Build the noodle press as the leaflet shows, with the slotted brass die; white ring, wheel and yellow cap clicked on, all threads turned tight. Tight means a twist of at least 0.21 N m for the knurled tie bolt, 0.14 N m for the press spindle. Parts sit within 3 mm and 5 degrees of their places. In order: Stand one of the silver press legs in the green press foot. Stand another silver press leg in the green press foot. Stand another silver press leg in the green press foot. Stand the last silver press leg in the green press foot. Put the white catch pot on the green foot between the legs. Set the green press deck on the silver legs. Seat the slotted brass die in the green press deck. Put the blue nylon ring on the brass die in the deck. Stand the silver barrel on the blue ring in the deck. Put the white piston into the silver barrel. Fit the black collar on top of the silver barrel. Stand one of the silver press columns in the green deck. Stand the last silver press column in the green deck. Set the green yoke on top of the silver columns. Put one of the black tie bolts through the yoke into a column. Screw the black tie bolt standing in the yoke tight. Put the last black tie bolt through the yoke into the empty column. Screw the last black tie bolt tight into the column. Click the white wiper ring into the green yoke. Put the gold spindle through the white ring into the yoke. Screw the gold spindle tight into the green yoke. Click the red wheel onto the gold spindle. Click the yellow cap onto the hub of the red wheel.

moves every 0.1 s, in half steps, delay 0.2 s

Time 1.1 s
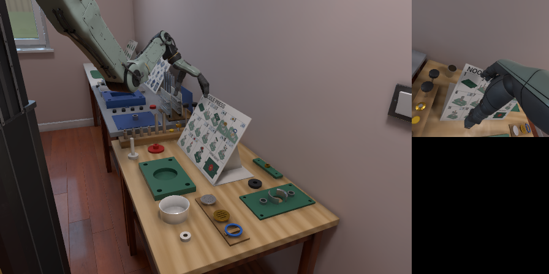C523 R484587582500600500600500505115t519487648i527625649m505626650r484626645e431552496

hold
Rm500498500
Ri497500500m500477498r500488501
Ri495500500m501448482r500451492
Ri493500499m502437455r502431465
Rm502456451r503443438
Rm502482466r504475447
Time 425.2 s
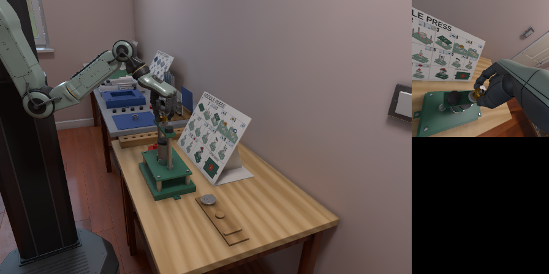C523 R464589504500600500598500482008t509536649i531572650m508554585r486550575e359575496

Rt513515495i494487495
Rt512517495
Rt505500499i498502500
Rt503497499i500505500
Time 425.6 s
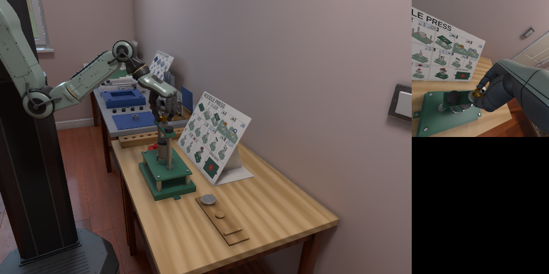C523 R464589504500600500598500482013t519532649i521575650m508554585r486550575e359575496

Rt501496500i499505500
R500500502t496498500i503503500
Rt488501500i510500500
Rt482506500i516495500
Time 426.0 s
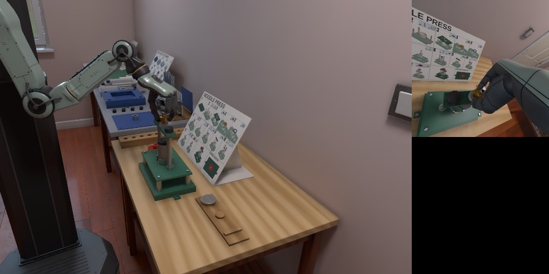C523 R463589504500600500598500482019t521529649i521580650m508554585r486550575e359575496

Rt483510500i516491500
Rt492510500i508490500
Rt503512499i498489498
Rt511514499i492486496
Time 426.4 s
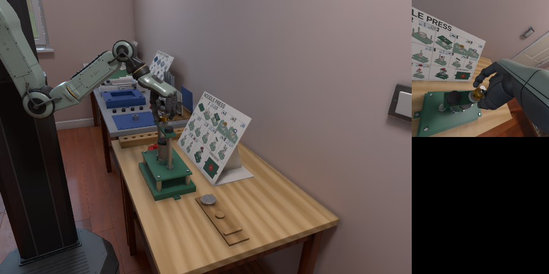C523 R463589504500600500598500482007t500537649i540572650m508554585r486550575e359575496

Rt512513499i492487496
Rt513508500i494491497
Rt514508499i494491496
Rt514508498i493491495
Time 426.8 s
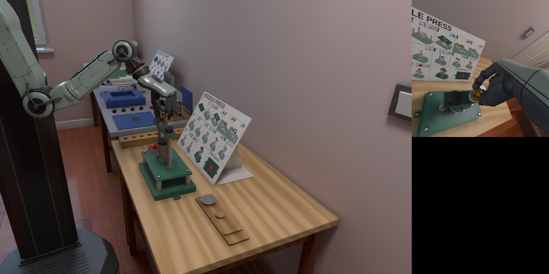C523 R463589504500600500598500482001t504540649i536568650m508554585r486550575e359575496

Rt515510497i493490495
Rt515511496i493490495
Rt515513496i493489495
Rt514514496i493488496
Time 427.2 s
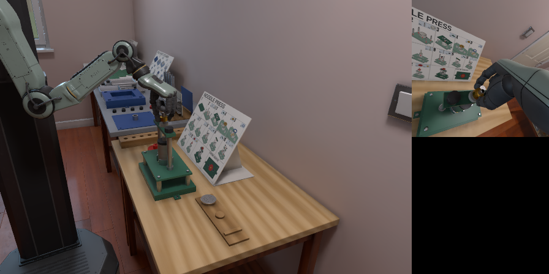C523 R464589504500600500598500482009t510535649i530573650m508554585r486550575e359575496

Rt513516496
hold
Rt504498500i498503500
Rt502496500i499505500
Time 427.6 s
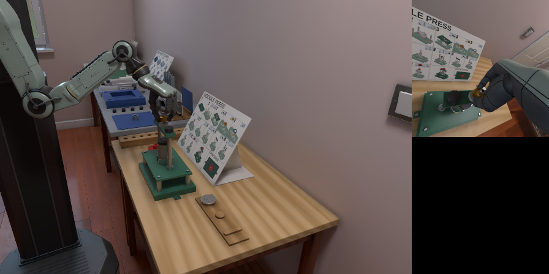C523 R463589504500600500598500482013t519533649i521576650m508554585r486550575e359575496

R500500502t500496499i501505499
Rt492499500i508502500
Rt484504500i514497500
Rt481509500i516492500
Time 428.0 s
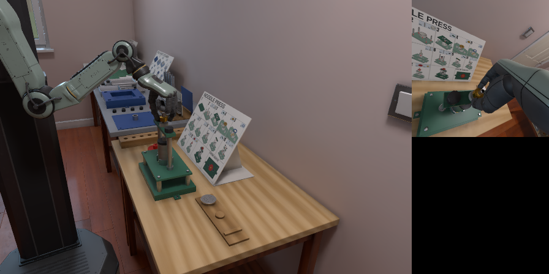C523 R464589504500600500598500482019t520529649i522580650m508554585r486550575e359575496

Rt488510500i511491500
Rt498511499i502490499
Rt509513499i495487497
Rt512514498i492486495
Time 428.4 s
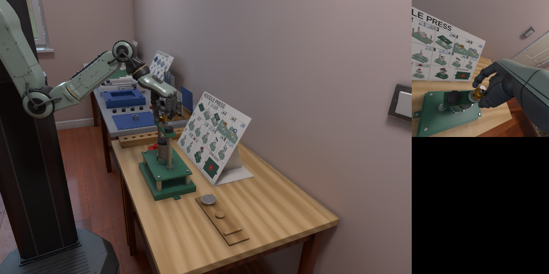C523 R463589504500600500598500482004t501539649i539570650m508554585r486550575e359575496

Rt513508500i493490497
Rt513508499
Rt514508499i494491496
Rt514509497i493490495
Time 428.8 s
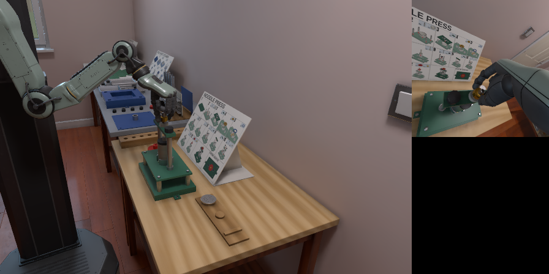C523 R463589504500600500598500482003t505540649i536569650m508554585r486550575e359575496

Rt515510497i492490495
Rt516512496i492490495
Rt515514496i493488495
Rt514516496i495487496
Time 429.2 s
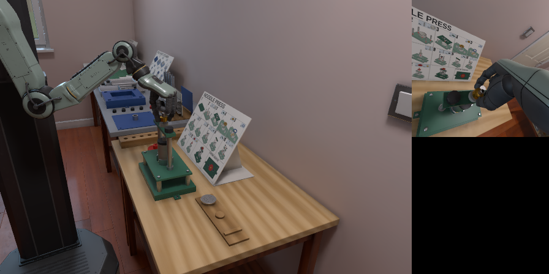C523 R464589504500600500598500482010t511534649i528573650m508554585r486550575e359575496

hold
Rt505499499i498502500
Rt502496499i498505500
Rt501496499
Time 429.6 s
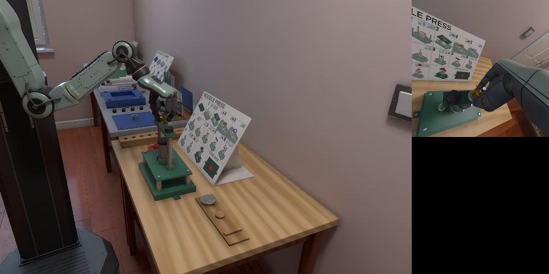C523 R463589504500600500598500482014t520532649i521576650m508554585r486550575e359575496

R500500502t495498500i504503500
Rt487502500i512499500
Rt482507500i517494500
Rt484510500i515491500
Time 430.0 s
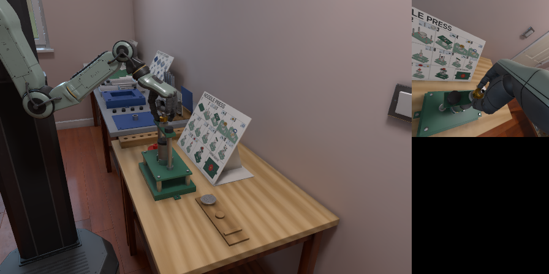C523 R464589504500600500598500482019t515529649i526580650m508554585r486550575e359575496

Rt494510500i506490499
Rt505512500i497488498
Rt512514499i492486496
Rt514509500
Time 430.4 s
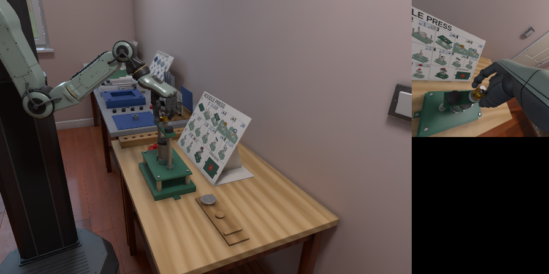C523 R463589504500600500598500482003t501539649i539570650m508554585r486550575e359575496

Ri494491496
Rt513508499i493491496
Rt514509498i492491496
Rt515510497i492490495
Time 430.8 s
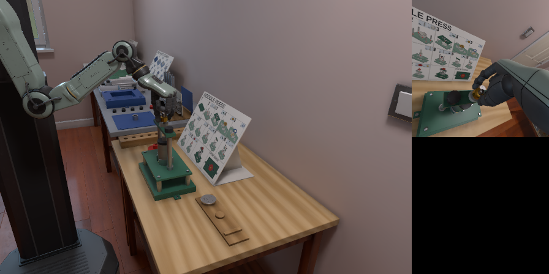C523 R463589504500600500598500482003t505539649i536569650m508554585r486550575e359575496

Rt515511496i492489495
Rt516513496i493488495
Ri494487495
Rt511517495
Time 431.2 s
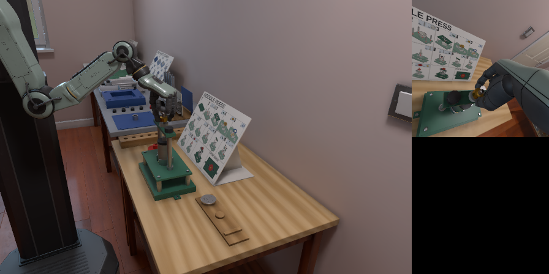C523 R464590504500600500598500482012t514533649i526574650m508554585r486550575e359575496

Rt504500499i497502500
Rt502498499i498504500
Rt502496500i499506500
Rt498497500i502504500
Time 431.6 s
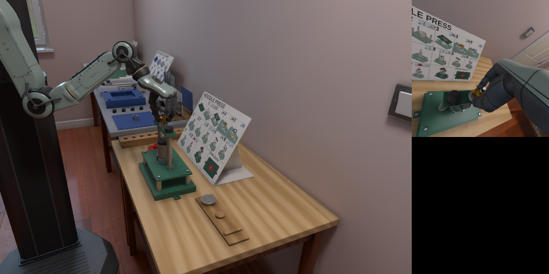C523 R463590504500600500598500482015t520531649i521577650m508554585r486550575e359575496

Rt490500500i509501500
Rt483505500i516495500
Rt482509500i516491500
Rt490510500i510490500
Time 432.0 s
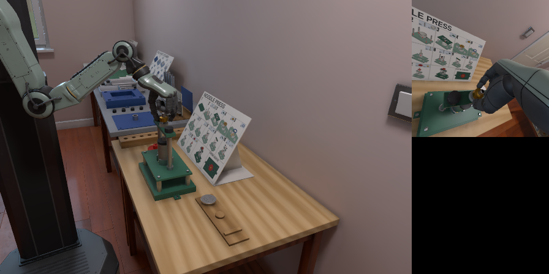C523 R464589504500600500598500482017t511530649i531579650m508554585r486550575e359575496

Rt501512499i500489498
Rt510514499i493487496
Rt512514498i492486495
Rt512507500i493491497
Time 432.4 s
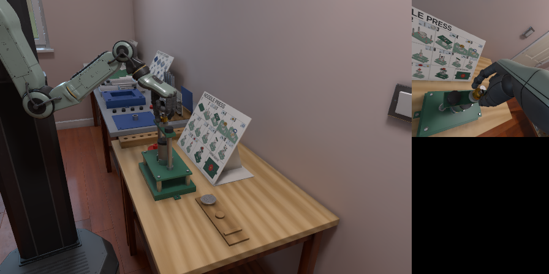C523 R463589504500600500598500482000t504542649i538567649m508554585r486550575e359575496

R500500500
Rt514508499i493491496
Rt514509497i493491495
Rt515510496i492490495
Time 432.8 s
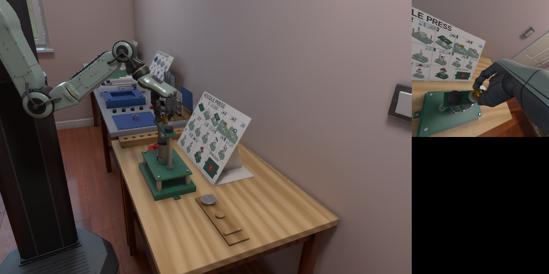C523 R463589504500600500598500482003t506539650i535570650m508554585r486550575e359575496

Rt515512496i492489495
Rt514514496i493488496
Ri495487496
Rt510517495
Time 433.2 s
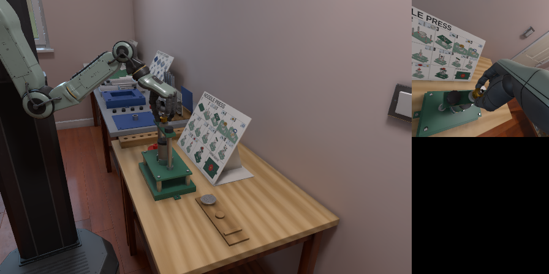C523 R464590504500600500598500482012t516533649i525574650m508554585r486550575e359575496

Rt503499499i498503500
Rt501496499i499505500
R500500502t500496500i500505500
Rt493498500i506503500
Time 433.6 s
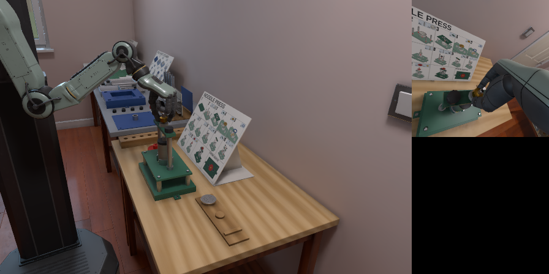C523 R463590504500600500598500482016t521531649i520578650m508554585r486550575e359575496

Rt485502500i513498500
Rt481508500i517493500
Rt486510500i513490500
Rt496511500i504490499
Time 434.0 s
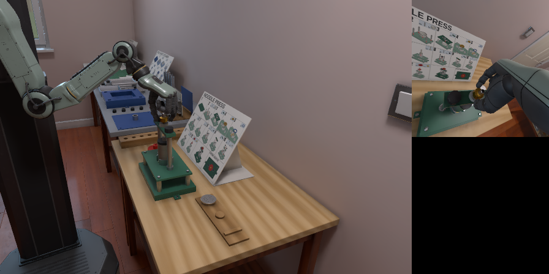C523 R463590504500600500598500482015t506532649i534578650m508554585r486550575e359575496

Rt507513499i496488497
Rt512514498i492486495
Rt514508500i494490497
Rt513507500i493491497
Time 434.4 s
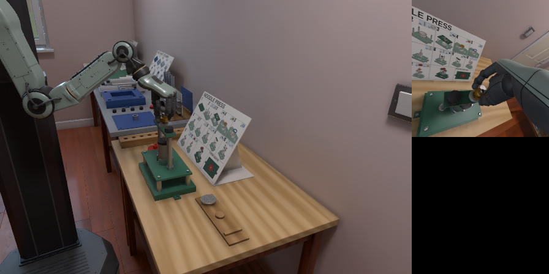C523 R463590504500600500598500482000t503542649i537568649m508554585r486550575e359575496

Rt514508499i493491496
Rt513509497i492490495
Rt514510497i492490495
Rt515512496i493490495
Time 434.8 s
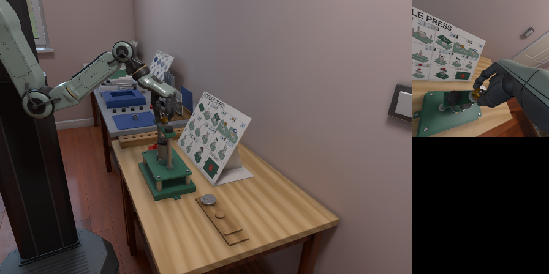C523 R464590504500600500598500482006t507537649i533571650m508554585r486550575e359575496

Rt515514496i494489496
Ri494488496
Rt511516495
Rt505500499i497502500
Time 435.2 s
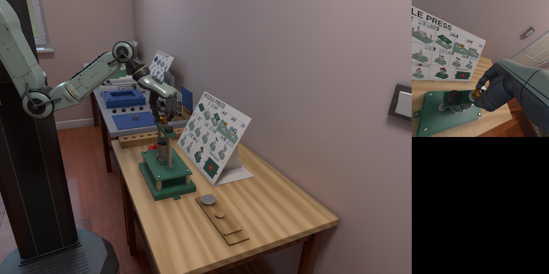C523 R463590504500600500598500482012t517533649i524575650m508554585r486550575e359575496

Rt503497499i500504500
Rt501496500i499505500
R500500500t496497500i503503500
Rt488501500i510500500
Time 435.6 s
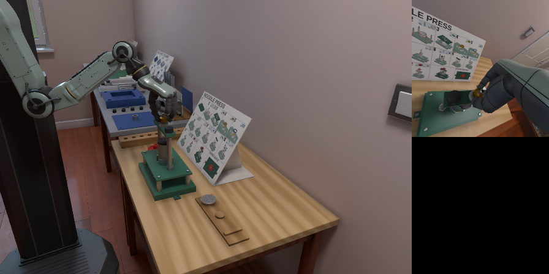C523 R463590504500600500598500482017t521530649i521579650m508554585r486550575e359575496

Rt482506500i516495500
Rt483510500i516491500
Rt492510500i508491499
Rt503512499i499489498
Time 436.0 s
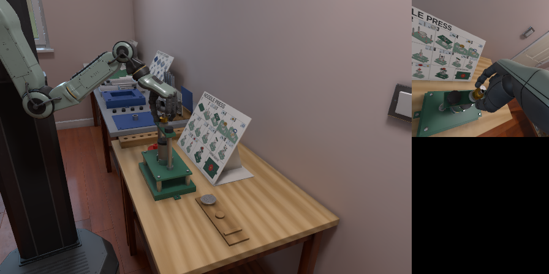C523 R463590504500600500598500482012t503534649i537575650m508554585r486550575e359575496

Rt511514499i493486496
Rt512513498i492487496
Rt513508500i493491497
Rt513507499
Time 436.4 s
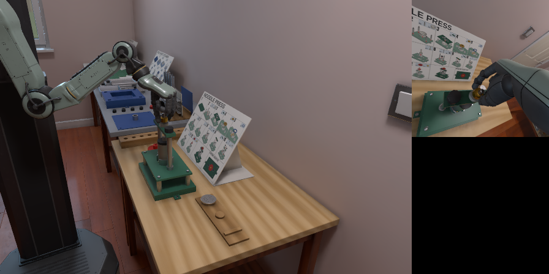C523 R463590504500600500598500482000t503542649i538567649m508554585r486550575e359575496

Rt514508499i493491496
Rt514510497i492491495
Rt515511496i492490495
Rt515513496i493489495
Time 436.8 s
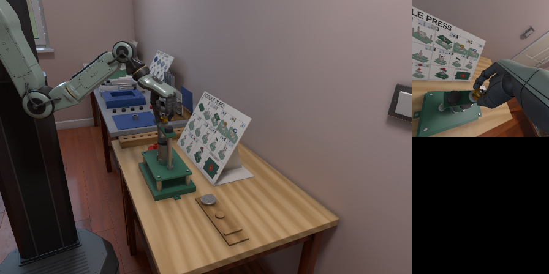C523 R464590504500600500598500482007t508537649i532572650m508554585r486550575e359575496

Rt514514496i494488496
Rt512516496
Rt510517495
Rt503498499i498503500
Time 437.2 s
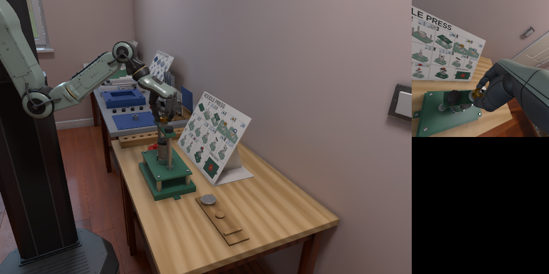C523 R463590504500600500598500482013t518533649i522575650m508554585r486550575e359575496

Rt502496499i499506500
Rt499496500i500505500
R500500500t491499500i507502500
Rt484504500i515496500
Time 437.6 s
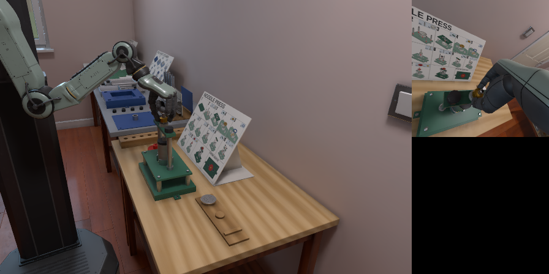C523 R463590504500600500598500482018t521529649i521580650m508554585r486550575e359575496

Rt482509500i517492500
Rt488510500i511491500
Rt499511500i502490499
Rt508513499i494487497
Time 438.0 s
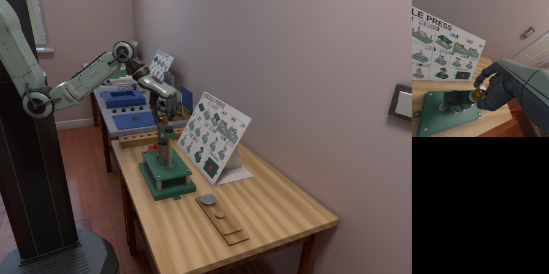C523 R463590504500600500598500482008t501536649i539573650m508554585r486550575e359575496

Rt512514498i492486495
Rt513508500i494490497
Rt513507499i494491496
Rt514508499i493491496
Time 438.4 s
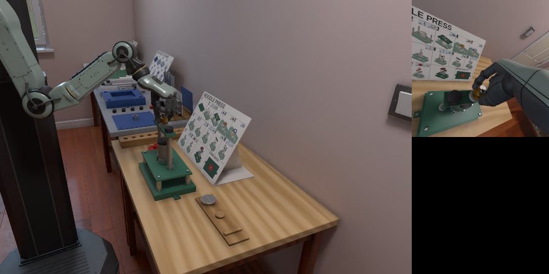C523 R463590504500600500598500482001t504541649i537568650m508554585r486550575e359575496

Rt514509497i492491495
Rt514510497i492490495
Rt515512496i493489495
Rt514514496i493488495
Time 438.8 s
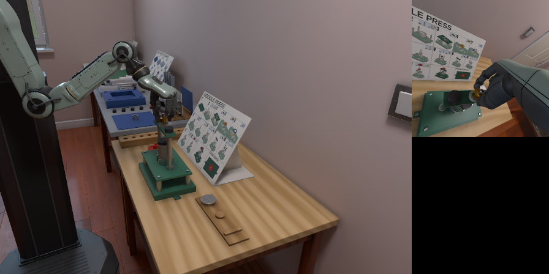C523 R464590504500600500598500482008t509536649i531572650m508554585r486550575e359575496

Rt513515496
Rt511516496i497486496
Rt505500499i498502500
Rt503497499i499505500
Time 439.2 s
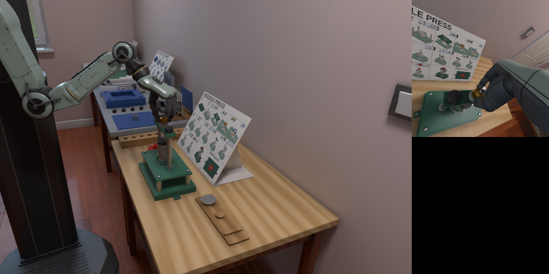C523 R463590504500600500598500482013t519533649i522575650m508554585r486550575e359575496

Rt501496500i499505500
R500500502t495498500i504503500
R500502500t487502500i512499500
Rt482507500i517493500
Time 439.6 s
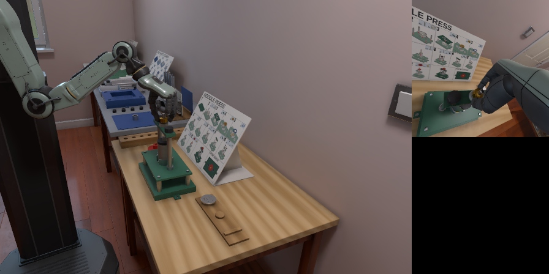C523 R463590504500600500598500482019t520529649i521580650m508554585r486550575e359575496

Rt484510500i515491500
Rt494510500i506490499
Rt505512499i497488498
Rt512514498i492486496
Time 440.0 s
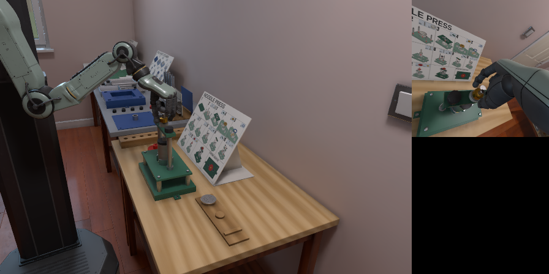C523 R463590504500600500598500482006t500538649i540571650m508554585r486550575e359575496

Rt513509500i493490497
Rt513508500
Rt513508499i493491496
Rt514509498i493491496
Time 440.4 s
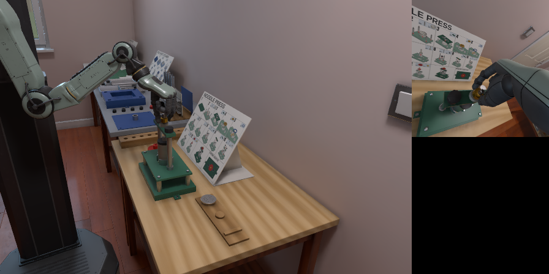C523 R463590504500600500598500482002t505540649i536568650m508554585r486550575e359575496

Rt514510497i492491495
Rt515511496i492490495
Rt515513496i493489495
Rt514515496i494488496
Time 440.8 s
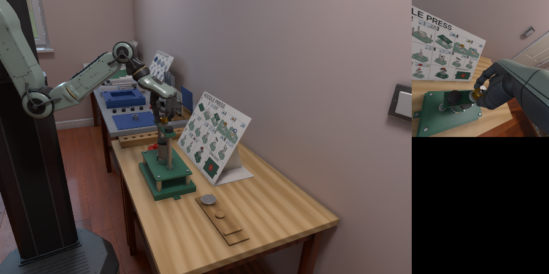C523 R464590504500600500598500482009t510535649i529573650m508554585r486550575e359575496

Rt512516496
Rt506500499i497502500
Rt503498499i498504500
Rt502496500i498505500
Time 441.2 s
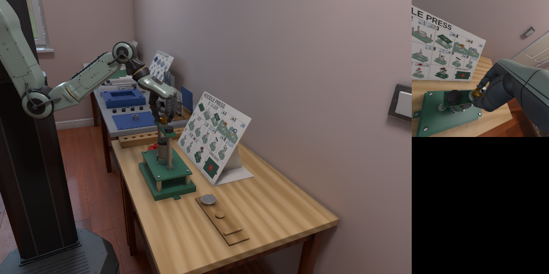C523 R463590504500600500598500482014t519532649i521576650m508554585r486550575e358575496

Rt498497500i502503500
Rt490500500i509500500
Rt483505500i516495500
Rt482510500i516492500
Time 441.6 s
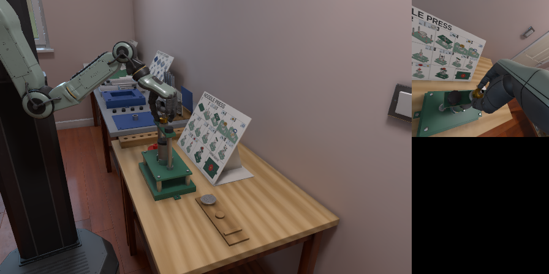C523 R464590504500600500598500482019t517529649i524580650m508554585r486550575e359575496

Rt490510499i510491499
Rt501512499i500490498
Rt509513499i493487497
Rt512513499i492486496
